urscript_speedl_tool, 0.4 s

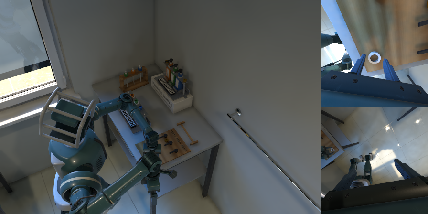R -23 1168 641, 0 100 0, 16 0 -99, 110. L -36 1604 1099, -1 100 -1, 100 1 -1, 50. Base. Camera 1640, 1 72 69, 100 -1 0

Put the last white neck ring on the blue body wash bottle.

speedl(in_tool([0.000, 0.000, 0.000, 0.00, 0.00, 0.00]), a=5) # right
rq_move(0) # right
speedl(in_tool([0.000, 0.001, 0.029, 0.00, 0.00, 0.00]), a=5) # left
rq_move(140) # left
set_base([0.000, 0.000, 0.000])
